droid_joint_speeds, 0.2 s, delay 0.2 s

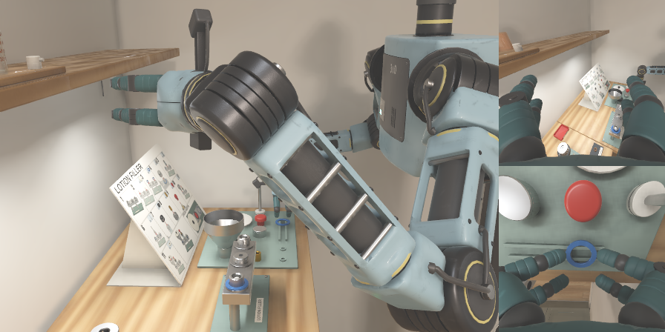R joints -20 42 9 98 43 -82 86, 328 -445 36, 0 0 -100, 5 -100 0, 32, tips 19 -24 109, 19 24 109, -19 25 109, -19 -24 109. L joints 17 41 31 107 -67 86 -134, 461 309 533, 48 -87 -10, -88 -48 -9, 112, tips 19 66 131, 19 -66 131, -19 -66 131, -19 66 131. Torso joints 830. Base. Camera 323 864 619, 8 -95 -30, -100 -7 -3

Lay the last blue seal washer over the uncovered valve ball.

[0.05, -0.04, -0.08, -0.12, -0.05, 0.10, -0.03, 0.72, 0.000, 0.000, 0.000, 0.000, 0.000, 0.000, 0.000, 0.000, 0.000, 0.000, 0.000, 0.000, 0.00, 0.00, 0.00, 0.00, 0.00, 0.00, 0.00, 0.00, 0.000, 0.000, 0.000, 0.000, 0.000, 0.000, 0.000, 0.000, 0.000, 0.000, 0.000, 0.000, 0.000, 0.000, 0.000, 0.00]
